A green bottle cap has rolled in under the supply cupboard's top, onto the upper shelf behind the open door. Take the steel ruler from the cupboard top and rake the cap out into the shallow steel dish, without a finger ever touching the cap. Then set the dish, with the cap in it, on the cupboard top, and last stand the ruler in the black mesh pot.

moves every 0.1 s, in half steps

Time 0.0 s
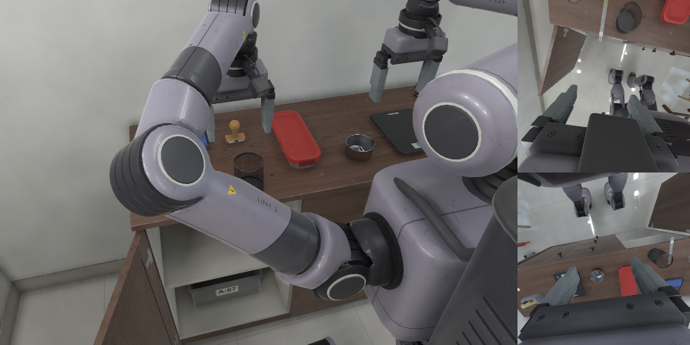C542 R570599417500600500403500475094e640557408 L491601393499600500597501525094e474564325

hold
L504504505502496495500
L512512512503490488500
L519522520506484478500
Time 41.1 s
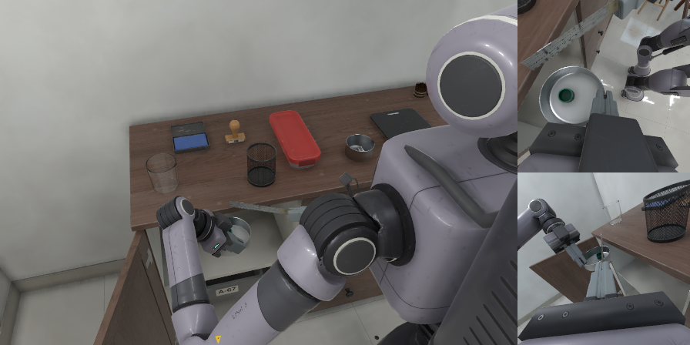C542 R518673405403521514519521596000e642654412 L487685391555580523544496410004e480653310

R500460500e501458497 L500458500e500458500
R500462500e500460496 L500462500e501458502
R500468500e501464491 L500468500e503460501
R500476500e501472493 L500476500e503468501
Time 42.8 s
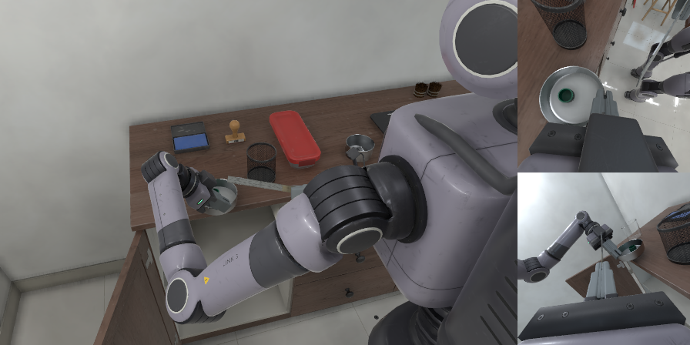C542 R518654405400501497498541591000e646648406 L477673414556579526543499410004e474640334

R503462501478482525500 L497504586
R502462499478484525500 L502516556
R503464501478484525500 L502526530
R503464501478484525500 L501526508
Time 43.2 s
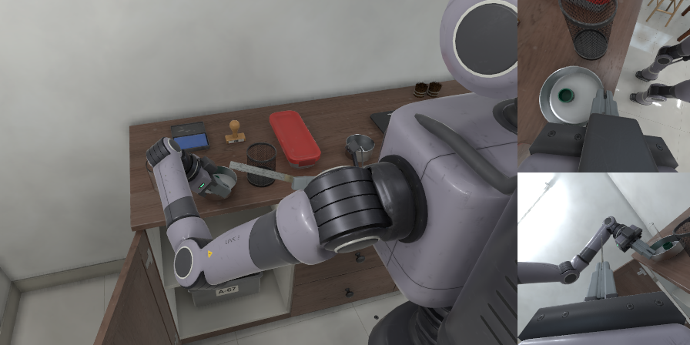C542 R519647405402485488482552583000e644651401 L476675426556579526543500410004e476639347

R503462503478482525500 L501518502500500500512
R505462502478482525500
R505464502477482523500
R504464505477484523500 L500504500
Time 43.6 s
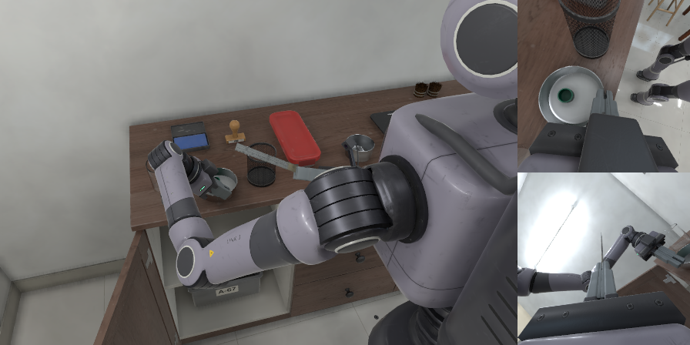C542 R520639406409464479460561569000e640652399 L477678427555579526543500410004e476639347

R504464505478484525500
R506464504478484525500
R506464504478484525500
R504468505483486520500
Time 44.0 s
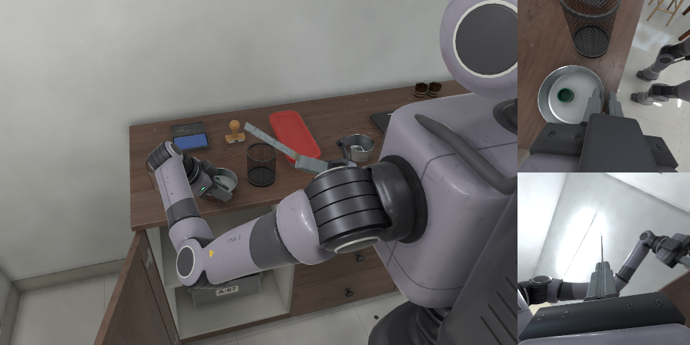C542 R521632407418447476444562555000e633652397 L477678427555579526543500410016e476640347

R503476503487488514500
R503486503492494508500
hold
hold
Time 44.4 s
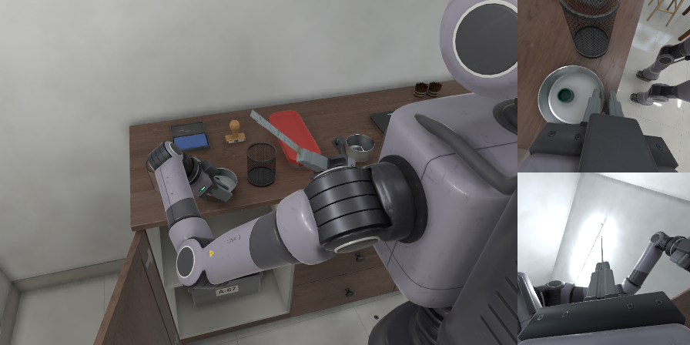C542 R522628407425438476435561546000e630651396 L477678427555579526543500410016e476640347

hold
L499472498
L497440493498498496500
L499412481493490490500
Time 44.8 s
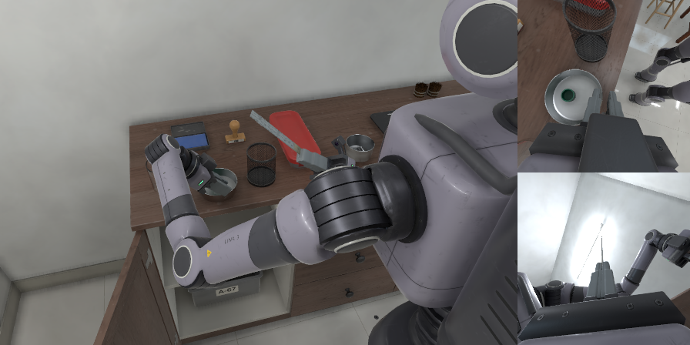C542 R522628407425438476435561546000e630651396 L476670426557578527544498410016e475638347

L505402465489482483514
L510400457486478478500e467472458
L510400452485478474500e456456447
L512402451484478472500e460454445
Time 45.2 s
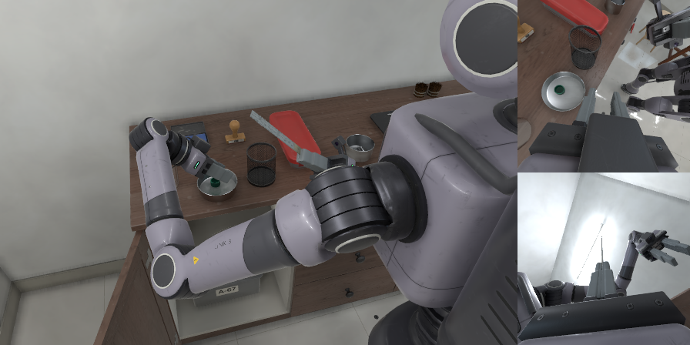C542 R522628407425438476435561546000e630651396 L478649417564571529556482419030e469633338

L514402451484478472500e474468453
L514402451486478471500e478468448
L514400451487478469500e479464444
L517396454487478469500
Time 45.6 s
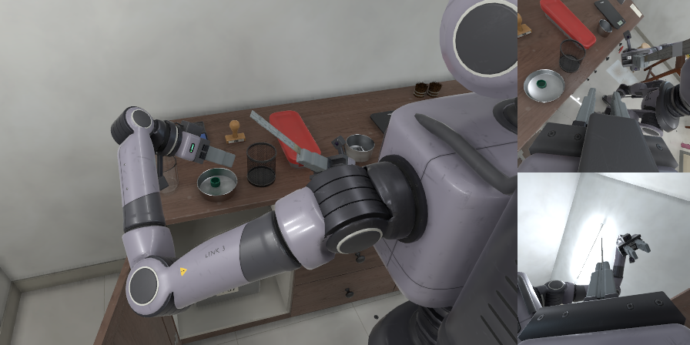C542 R522628407425438476435561546000e630651396 L481631409572561533562465430030e463625327

L522396458488478471500
L526396469488476472500
L532398482487474473500
L545414503486476478500
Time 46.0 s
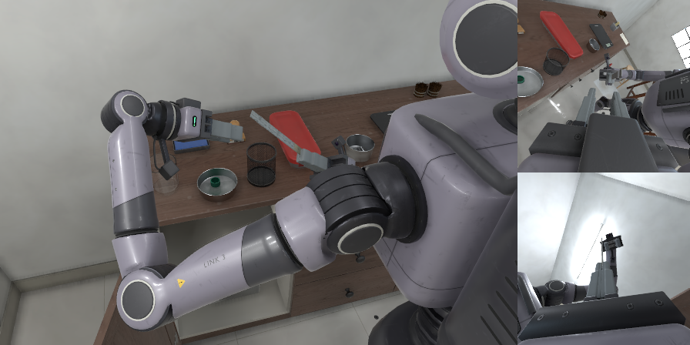C542 R522628407425438476435561546000e630651396 L487609402577549541564447445030e462622322

L552436521487480484500
L550472527492488490500e494494518
L541502524498496494492
L527516519
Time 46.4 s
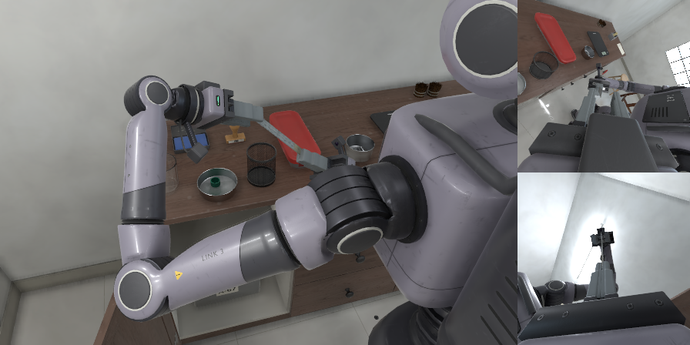C542 R522628407425438476435561546000e630651396 L497602407576546546564439454030e461621324

L517512510500500500500
R500500500 L509506505
hold
hold
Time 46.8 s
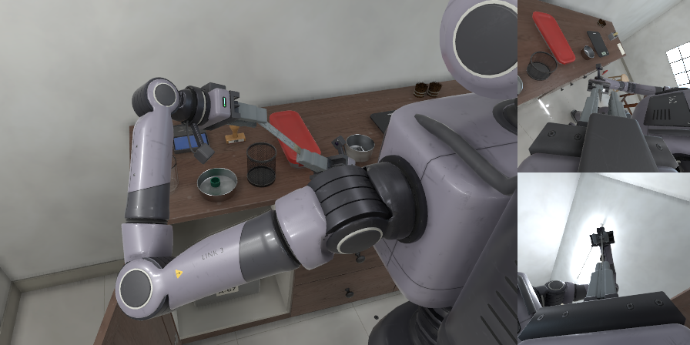C542 R522628407425438476435561546000e630651396 L499604408576546546564439454022e461621325

L500500500500500500478
hold
hold
L501498497
hold
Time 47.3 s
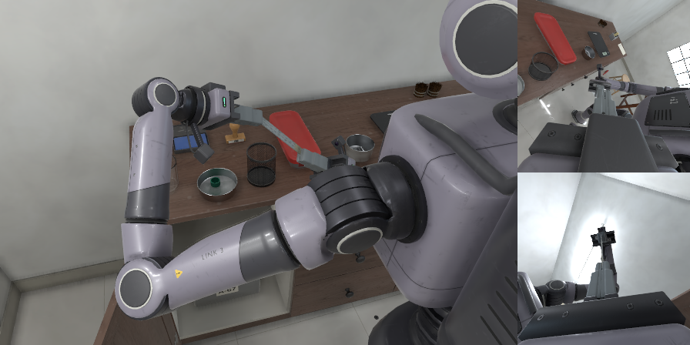C542 R522628407426438476435560546000e630651396 L499604408576546546565439454000e461621325

hold
hold
R499504503499500498540
hold
hold
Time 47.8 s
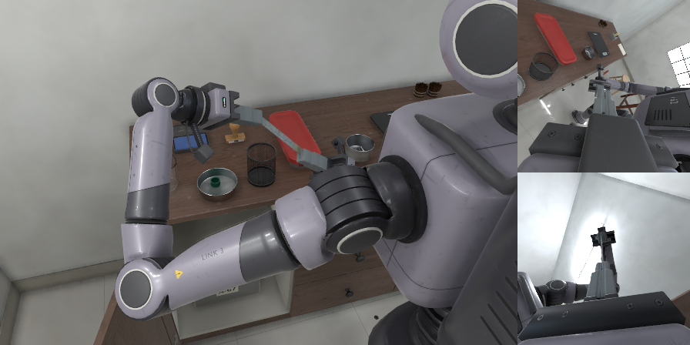C542 R522628407426438475434560545000e630651396 L499604408575546546565439454000e461621325

R498502501
hold
hold
R509508501 L496504510500498504500
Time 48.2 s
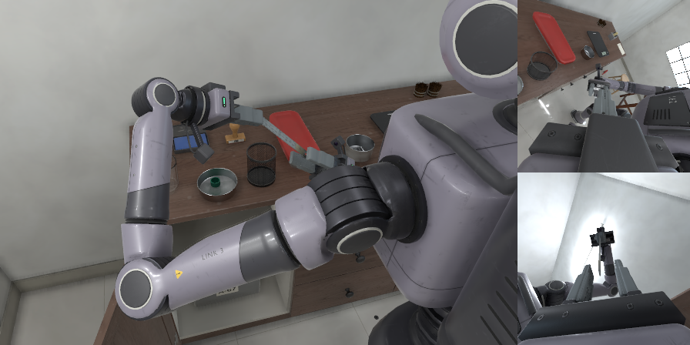C542 R522628407425438476435561546040e630651396 L499603408576546546564439454000e461621325

R522522501 L489508524498494512500
R543524499 L486518543498490520500
R560512492 L488532555496488528500
R573496487 L489540566499484533500
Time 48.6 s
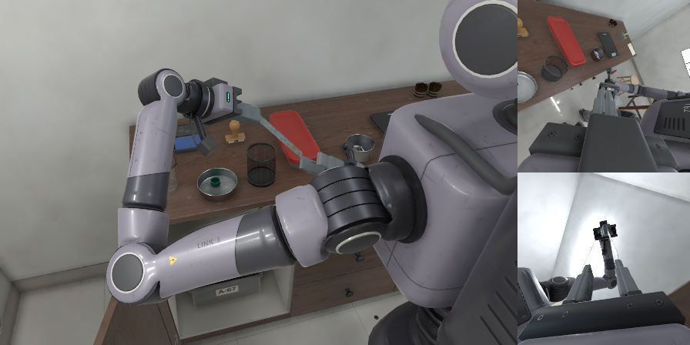C542 R529632407425438476435561546040e637653395 L497607416567556548574446459000e458615328

R576486485 L490538569498484536500
R570482486 L490534574498484536500
R555484487 L489528583498484536500
R534488492 L488524590497484534500
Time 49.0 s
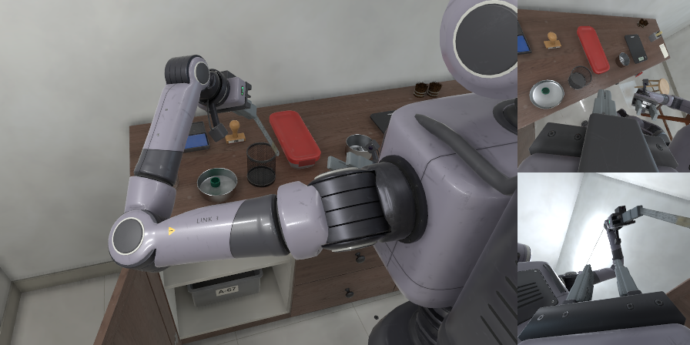C542 R543629404425438476435561546040e653655393 L494615431546571553589466469000e457612341

R516496497 L490520595495484535500
L492516590494486531500
R500500500 L494512574496488526500
L497508549499492518500
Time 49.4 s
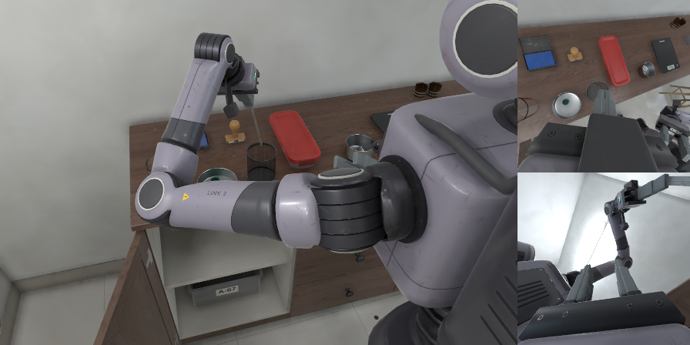C542 R546628404425438476435561545040e655655393 L492618448525581553597484479000e463612360

L499504522499496509500
hold
hold
hold
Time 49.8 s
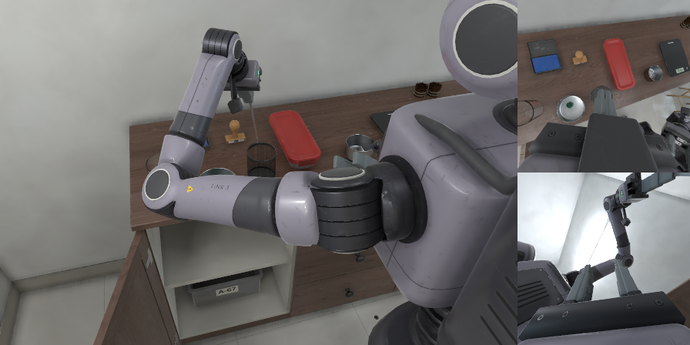C542 R545628404425438476435561545040e654655393 L492619451521582553597488481000e464611363

L502524499
L505552496
L505576496
L502582499
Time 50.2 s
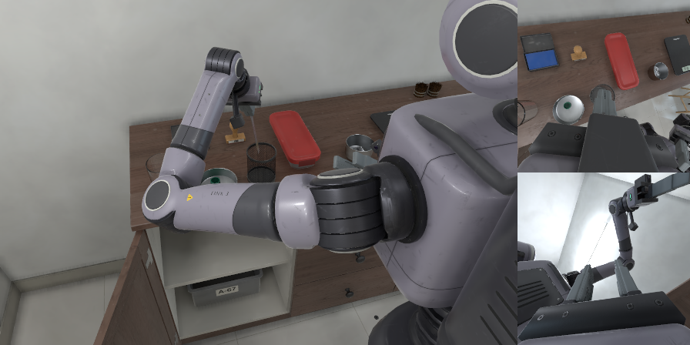C542 R545628404425438476435561545040e654655393 L493630451521582553597488481000e464615360

L502578499
L500564500
L500548500
L500536500501500497500
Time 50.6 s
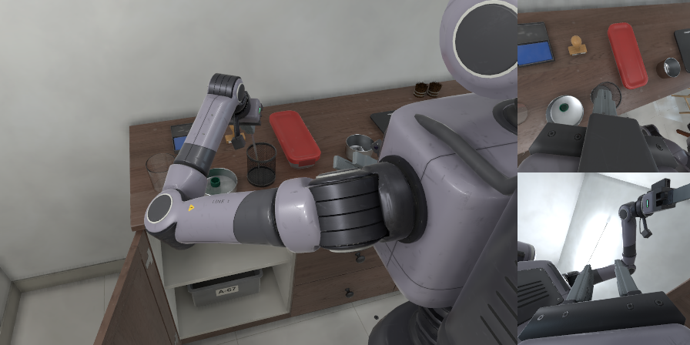C542 R545628404425438476435561545040e654655393 L493643451520582553597488481000e465620356

L502526499
L500516500500500500500
hold
hold
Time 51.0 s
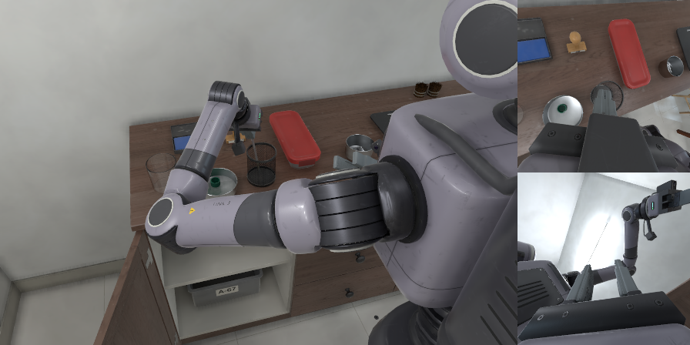C542 R545628404425438476435561545040e654655393 L493646451521582553597488481000e465622355

hold
L500500500500500500540
L500500500500500500540
L500500500500500500540
L500500500500500500540
L500500500500500500540
L500500500500500500514
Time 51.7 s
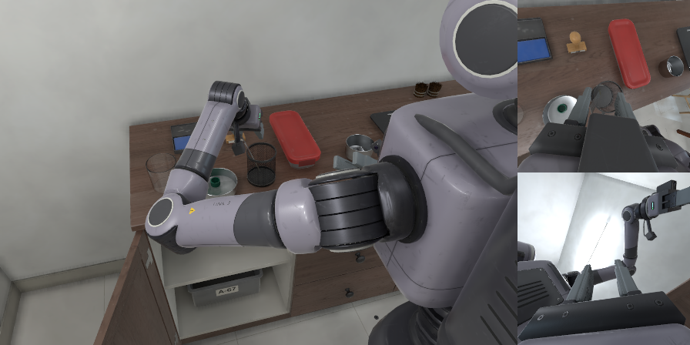C542 R545628404425438476435561545040e654655393 L493646451521582553597488481045e465622355

hold
hold
L499488498
L497470493
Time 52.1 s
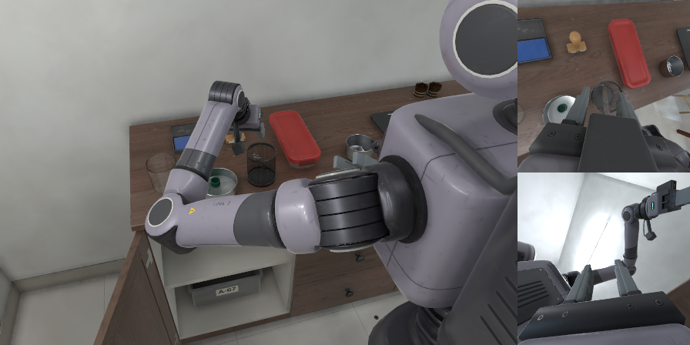C542 R545628404425438476435561545040e654655393 L493645450521582553597488481050e465622355

L492450486
L486436482
L476430484
L467432488
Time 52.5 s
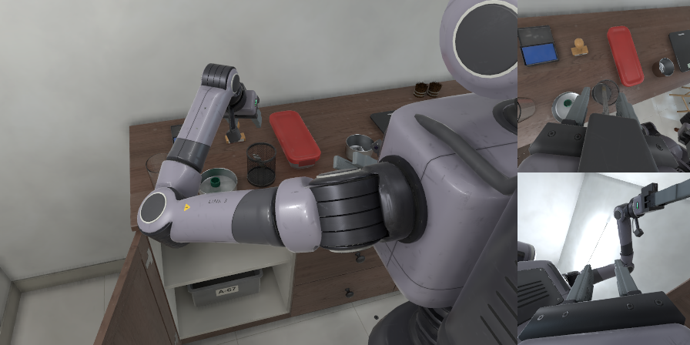C542 R545628404425438476435561545040e654655393 L491635448521582553597488481050e462617354

L462442492
L465454495
L478470499
L491488499
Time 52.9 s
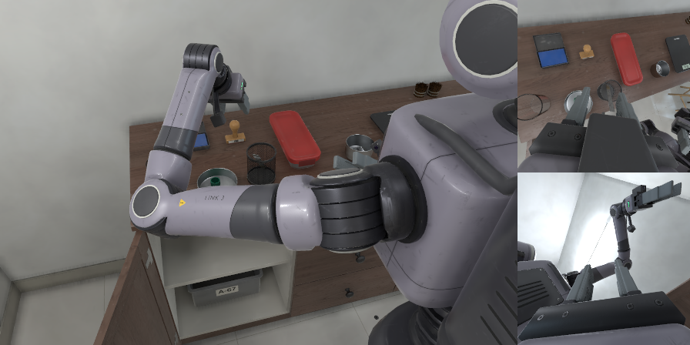C542 R545628404425438476435561545040e654655393 L483623446521582553597487481050e461612355

hold
hold
hold
L500500500
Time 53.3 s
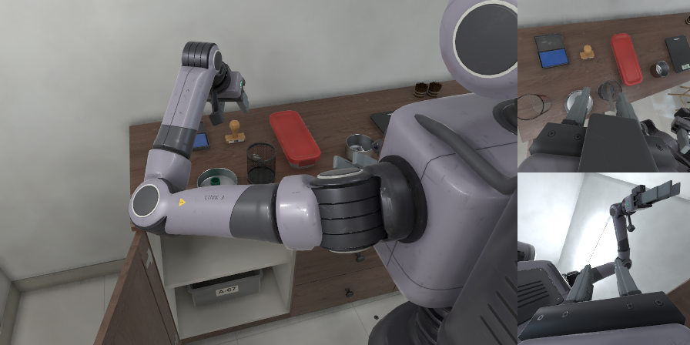C542 R545628404425438476435561545040e654655393 L483622446521582553597487481050e461612355

hold
hold
hold
hold
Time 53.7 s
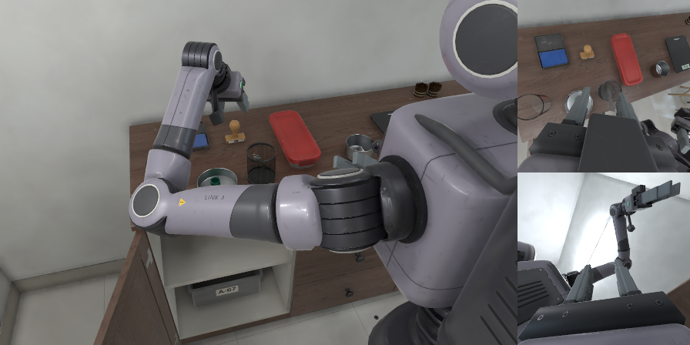C542 R545628404425438476435561545040e654655393 L483622446521582553597487481050e461612355

done
